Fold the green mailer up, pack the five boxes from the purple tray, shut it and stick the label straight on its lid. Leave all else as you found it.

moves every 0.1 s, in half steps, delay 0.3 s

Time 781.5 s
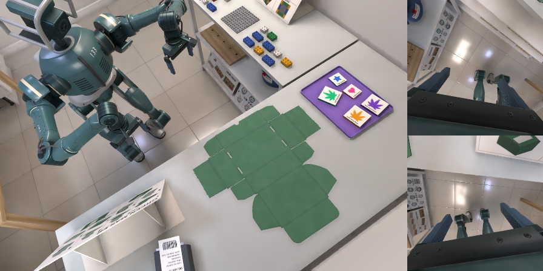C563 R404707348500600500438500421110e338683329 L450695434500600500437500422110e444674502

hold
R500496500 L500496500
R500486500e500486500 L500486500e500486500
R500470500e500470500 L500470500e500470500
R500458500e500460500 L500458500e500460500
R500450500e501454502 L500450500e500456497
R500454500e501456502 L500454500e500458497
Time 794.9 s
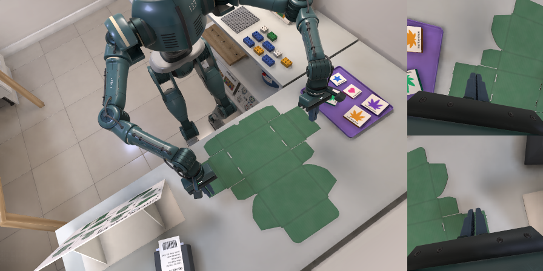C563 R479721298527592473414510450000e400668352 L579716363509594467414491450000e568662456

hold
hold
hold
R514534499 L520542502e494514492
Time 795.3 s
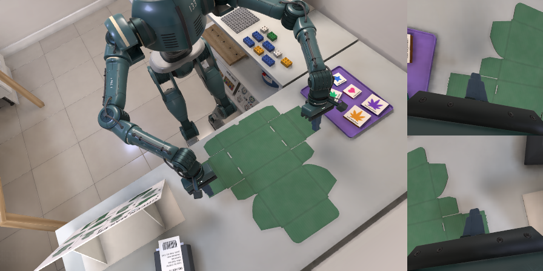C563 R479721298527592473414510450000e400668352 L581721357510592463414489450000e566665452

R529568497500498500500 L537582501e484530487
R536582496 L536586499
R532574497498498501500 L523566502
R518556500 L511546504
R507538502 L503532503
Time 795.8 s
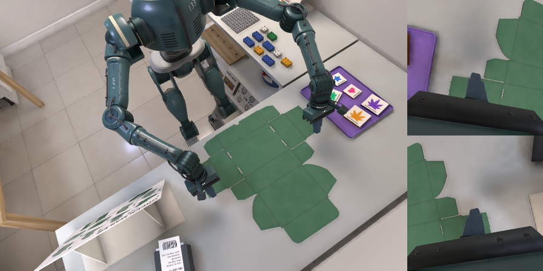C563 R482729298527592473414511449000e404671353 L585730357510592463414489450000e564669451

R500526500 L500518500
R500524500 L500518500502500499500
R500524500
hold
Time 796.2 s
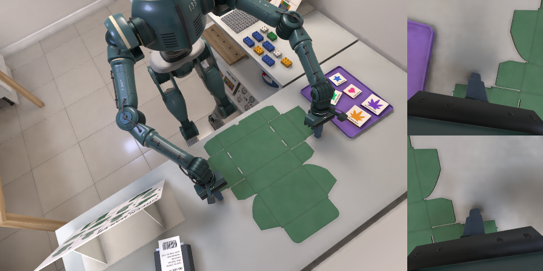C563 R486741298527592473415510448000e411677355 L588740358510592462414489450000e561674449

hold
hold
hold
R495514507 L495510507
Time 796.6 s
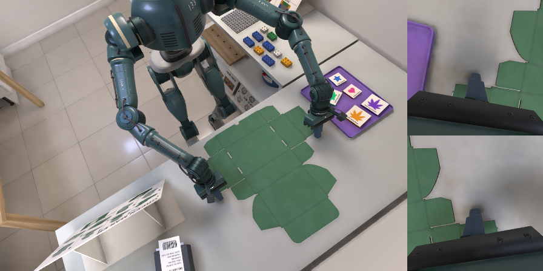C563 R486742298528592472415510448000e411678356 L588740358511592462414490450000e561674449

R490504516 L488504517
R478502539 L476502540
R466502556e437498495 L463502559
R464502560e432496499 L461502566501498502500
R466502559503498500500e437498502 L460502564
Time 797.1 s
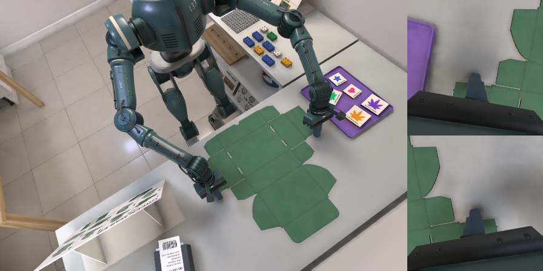C563 R485742299527592472415510448000e409677355 L587740360511592462414490450000e563674451

R466502559e441498504 L461502563e521486560
R463502559 L461502563
R465502558 L461502563501498502500
R466502559501498502500 L460500561
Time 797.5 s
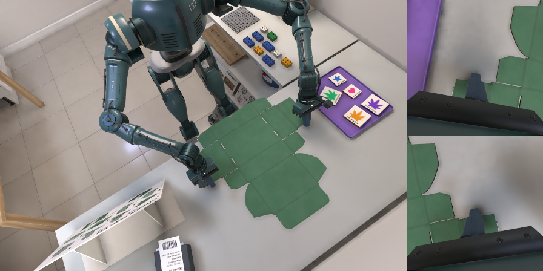C563 R478741313528592472415510448000e395677355 L579740374512592462415490449000e570672466

R466504559 L461500560
R468504555 L466500556500500503500
R481502534 L480500535
R493502511
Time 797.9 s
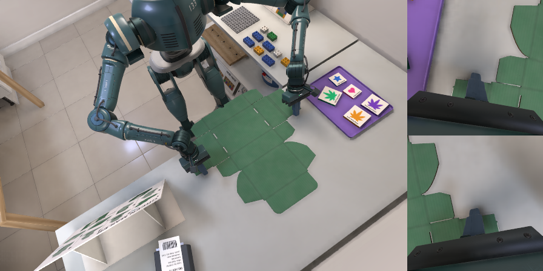C563 R470741326528592473416510447000e383677356 L570740388512592463415490448000e573670479

hold
hold
hold
L499500498
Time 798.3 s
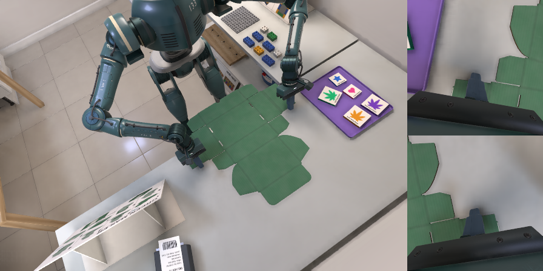C563 R466741332528592473416510447000e378677358 L567740394511592463415489448000e574670486

R502500496502500499500 L497496500502500499540
R511488488506502495500 L487474500503498500540
R519476479511504491500 L472454500504498502540
R521482485518506488500 L441466504510500502540e502486480
R518494493523506487500 L413490507513500503539e498498463
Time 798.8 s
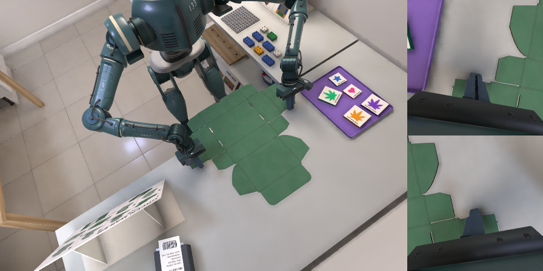C563 R466741331528592474416511447000e378677358 L566739394511592464415490448007e574670486

R513502497524506485500 L401502506515500503500e495508453
R514502499524508483500 L403502508515500503500e491510445
R514504499526508484500 L401502509514500504500e488512445
R514502499524508485500 L401502509515502506500e485512440
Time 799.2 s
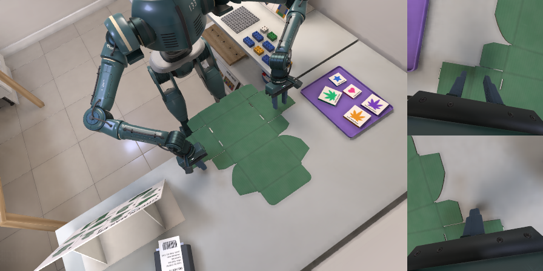C563 R471738329536592486415526454000e379677357 L551733395510595470416492447043e574668482

R514502499523508484500 L401502509517502504500
R514502499524508483500 L403502508515500503500
R513502497526508484500 L404502509514500504500
R513502497523506487500 L412506510513502503500
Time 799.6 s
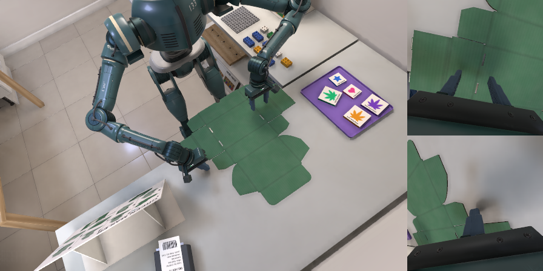C563 R474739328546589501417544466000e380679358 L529734397507598482416496447060e571670469

R509500498514504491500 L440524505510502502500
L471540503
L491534502
L500520500
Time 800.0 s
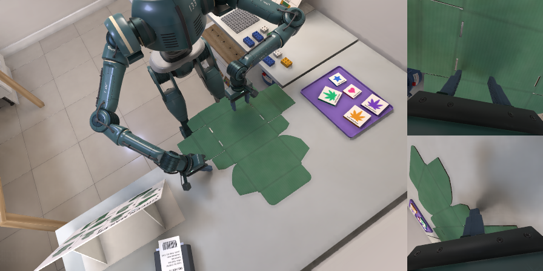C563 R477739328556581514421558479000e382682359 L509735399505599492415500447060e564674454

L500514497e499500498
R501502502 L500514497
R515504509502500493500e503502500 L502510499
R531506519503500487500 L502506499
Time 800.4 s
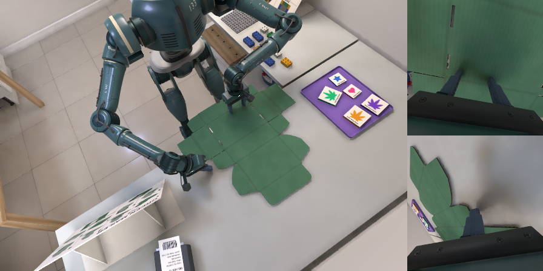C563 R477739328557581514421559480000e382683359 L507741399505600493415500447060e562678452

R536506522503500485500
R532504520504500486500 L502498499
R519504510504500492500 L503480497
R511498504 L506464492500500500512
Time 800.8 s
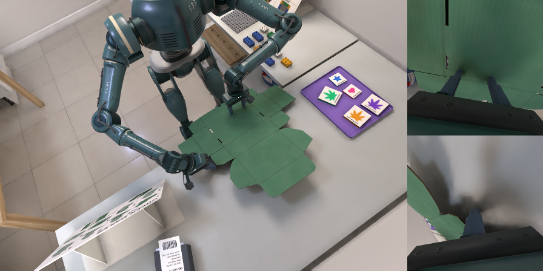C563 R481740331562577515425564481000e383684359 L507742399505600493415500447060e562678452

L513468479
R502494499 L524480463
R502496499 L530492452
R503496497 L534496446
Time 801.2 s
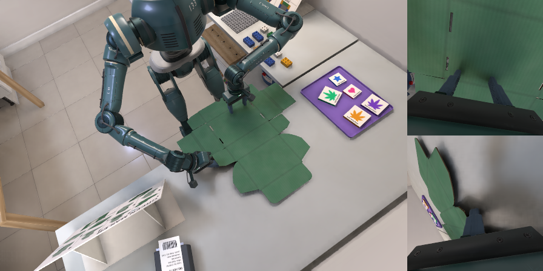C563 R485740333566573517429568482000e384686360 L508737398505600493415500447068e562677452

R504496499 L534500446
R502494499 L532506453
R500496500 L518520472e494500489
L505532491
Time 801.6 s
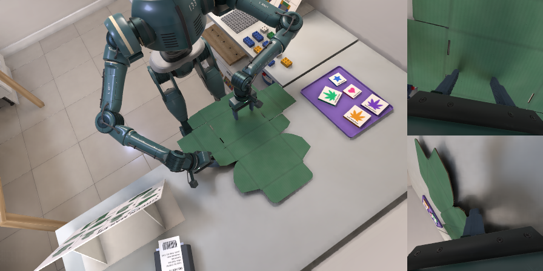C563 R486739332566573517429568482000e385686360 L515736387504600493415500447072e561674449

L502532499
R504496502 L501528502
R518476509497500505500 L501524502
R535458520496498514500
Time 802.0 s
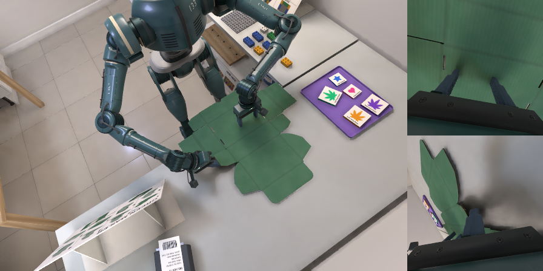C563 R486739332566573517429568482000e385686360 L518740382504600493415500447072e560675447

R550460529495488522500
R555474532493478529500
R559494534489472530500e601468484
R559512534487468529500e606474496 L501524502
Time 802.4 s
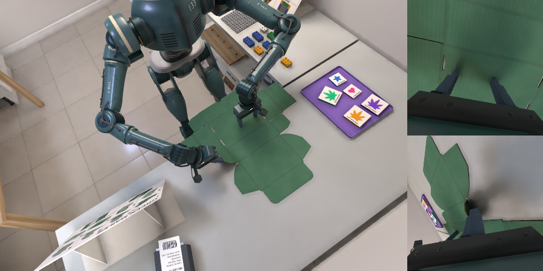C563 R490732336560578516425562479000e387683358 L518740382504600493415500447072e559676447

R551534531487472529500e602486507
R543550524486480527500
R528550516486488524500
R515540506490496519500
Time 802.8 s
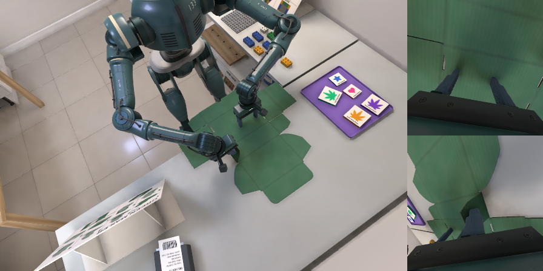C563 R503732343537591519420542457000e408677355 L518740382504600493415500447072e559675447

R506524501495500509500
R503506500
R497470503
R489432506
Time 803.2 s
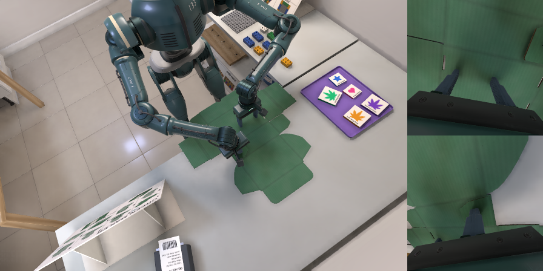C563 R508740346520597513418524448000e424676358 L518740382504600493415500447072e559676447

R466428512504500492500
R441448520510500487500e407486475
R421470526513500484500
R412482531513500481500
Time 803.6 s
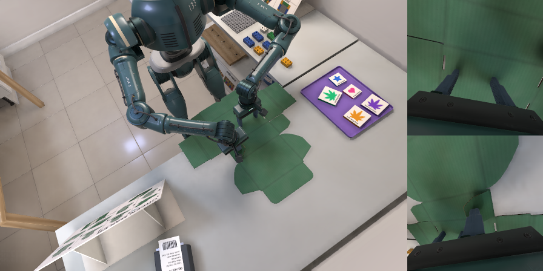C563 R506731348521597513418525448000e422673357 L518740382504600493415500447072e559676447

R406490533515500480500
R407492532515500480500
R410502535513500481500
R412514538513500481500
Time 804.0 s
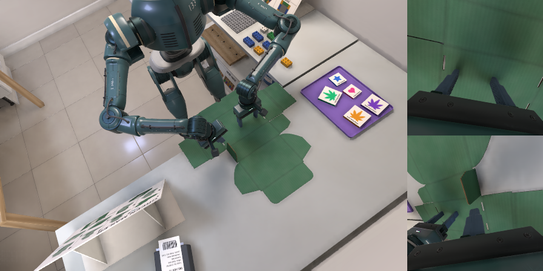C563 R488724354534592520422539451000e398673353 L518740382504600493415500447072e559676447

R414526540512498483500
R415534541513498484500e402486547
R418536542513500484500
R419538540511500485500
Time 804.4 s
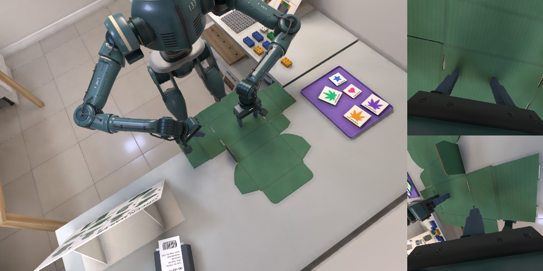C563 R468725363547584528429555455000e371674360 L518740382504600493415500447072e559675447

R429544540510500487500
R444554536508500488500
R476572527
R508582522502498499500
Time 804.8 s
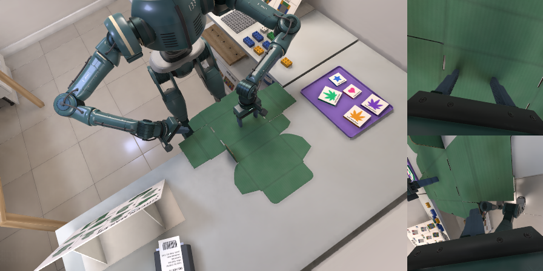C563 R449733372556575535437566460000e351670371 L518740382504600493415500447072e559676447

R536558528
R548520530500500500500
R539478522
R522450511
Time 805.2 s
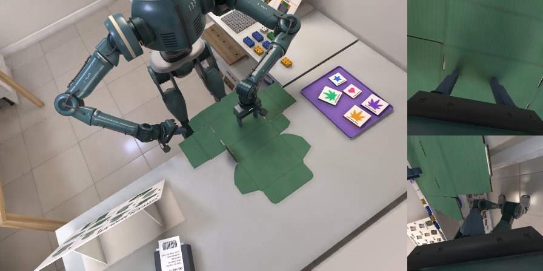C563 R446748379560571537440570462000e348673375 L518740382504600493415500447072e559676447

R508460504
hold
hold
hold
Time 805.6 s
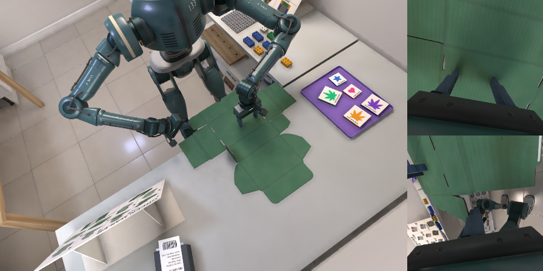C563 R453742383560571537440570461000e351676373 L518740382504600493415500447072e559676447

R516470507500500503500
R531442519498500507500e516486482
R544446528493500516500
R554464534485500525500
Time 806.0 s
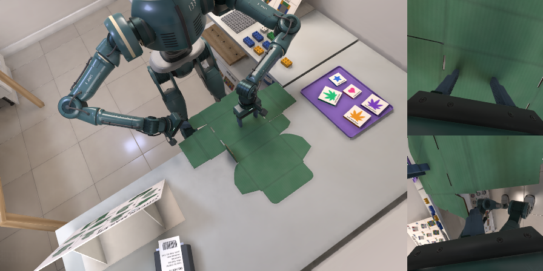C563 R453741384559572537440570462000e351675373 L518740382504600493415500447072e559676447

R560486536481500531500
R562506534481500531500
R557528531481500531500
R547546526481502531500
